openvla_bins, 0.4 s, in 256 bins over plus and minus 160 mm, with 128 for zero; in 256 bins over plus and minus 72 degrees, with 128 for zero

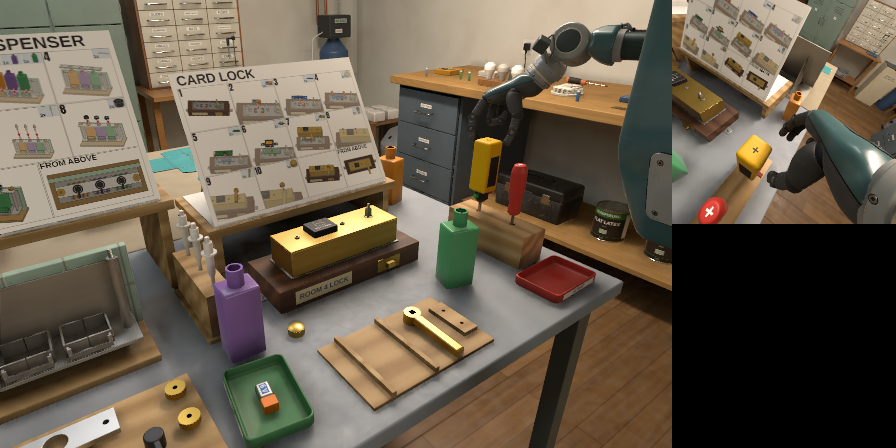R 326 -184 980, -20 96 20, -72 -28 63, 58, tips 15 10 124, 24 83 125, 6 84 125, -10 41 65, -21 39 59. Camera 1288, -1 -90 -44

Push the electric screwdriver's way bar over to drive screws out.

131 183 164 126 142 137 156 128 128 128 128 128 128 128 128 128 128 128 128 128 128 128
